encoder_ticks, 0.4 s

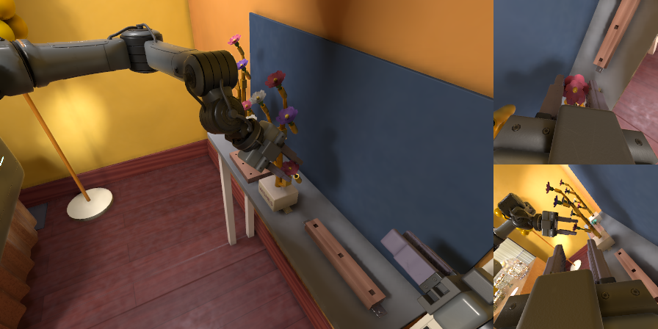R joints 72 45 -76 46 -66 79 48, 608 -275 267, 7 100 -1, 85 -7 -52, 36. L joints 84 22 -85 102 -67 -42 76, 585 -10 223, 66 -22 -72, -75 -21 -63, 36. Torso joints 416. Base. Camera 304 -388 616, 32 70 -64, 90 -43 -3
2871,2560,1183,2571,1298,2951,2591,36,3002,2297,1082,3205,1285,1568,2907,36,416,0,0,2048

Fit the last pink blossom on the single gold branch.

2871,2560,1184,2571,1297,2949,2590,36,2987,2290,1071,3174,1322,1567,2870,34,415,0,0,2048
